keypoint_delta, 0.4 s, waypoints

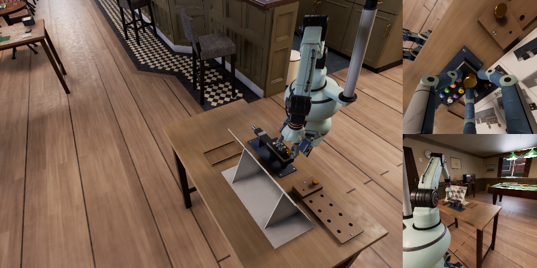R 324 868 806, 0 100 -1, -78 -1 -62, 33, tips 0 -25 147, 22 13 146, -21 12 146. Base. Camera 1003, -5 67 74, 100 8 0

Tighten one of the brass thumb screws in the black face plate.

R500500500458499519542499479t500501500i500500500m500500500 B500500500
